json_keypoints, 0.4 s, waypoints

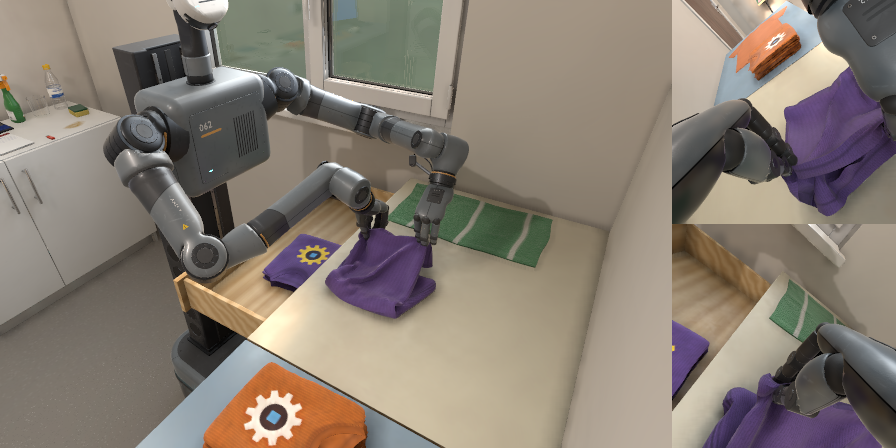R 434 164 216, -1 0 -100, -1 100 0, 0, tips 15 37 124, 24 49 125, 6 51 125, -13 47 121. L 585 180 255, -1 0 -100, -20 98 0, 0, tips 12 -44 124, 24 -48 124, 6 -54 126, -13 -48 121. Base. Camera 957 -645 911, -51 65 -57, 80 61 -2
{"right": {"points": [434.9, 163.9, 336.5, 434.2, 154.3, 216.4, 434.1, 174.3, 216.5], "thumb": [14.8, 37.5, 123.5], "index": [23.7, 49.5, 124.6], "middle": [5.6, 51.5, 124.7], "ring": [-12.6, 47.4, 120.6]}, "left": {"points": [585.9, 180.3, 374.5, 583.0, 190.3, 254.6, 587.1, 170.7, 254.5], "thumb": [12.4, -43.6, 123.6], "index": [23.6, -48.5, 124.3], "middle": [5.6, -53.8, 125.8], "ring": [-12.6, -47.8, 121.2]}, "base": [0.0, 0.0, 0.000]}

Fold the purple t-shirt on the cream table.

{"right": {"points": [435.1, 164.6, 368.7, 434.2, 154.8, 248.7, 434.1, 174.8, 248.7], "thumb": [22.8, 77.3, 101.5], "index": [21.5, 24.8, 111.0], "middle": [5.6, 39.3, 117.7], "ring": [-12.7, 47.2, 120.5]}, "left": {"points": [585.9, 180.3, 374.5, 583.0, 190.4, 254.5, 587.1, 170.5, 254.5], "thumb": [22.8, -83.8, 100.1], "index": [21.8, -25.6, 111.9], "middle": [5.6, -39.3, 118.2], "ring": [-13.2, -48.1, 121.2]}}
